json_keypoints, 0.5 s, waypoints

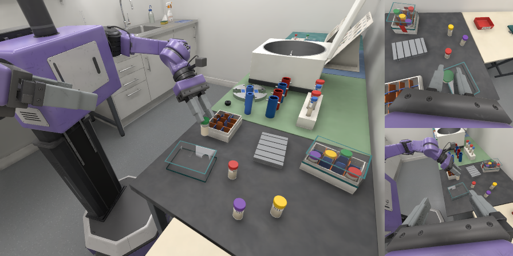R 350 -246 337, 36 74 -57, 91 -40 6, 94. L 535 -19 161, 54 -46 -70, -65 -76 0, 27. Camera 643 -482 482, -25 76 -61, 96 26 -6
{"right": {"points": [306.5, -334.8, 405.1, 297.9, -223.3, 333.5, 402.1, -269.0, 340.4]}, "left": {"points": [470.5, 36.4, 245.8, 520.1, -36.9, 161.4, 550.6, -0.9, 161.2]}}

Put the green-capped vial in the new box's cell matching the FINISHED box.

{"right": {"points": [306.4, -334.5, 405.4, 297.8, -223.1, 333.6, 402.0, -268.8, 340.6]}, "left": {"points": [469.2, 185.6, 229.8, 544.1, 140.2, 145.3, 556.4, 179.4, 145.1]}}
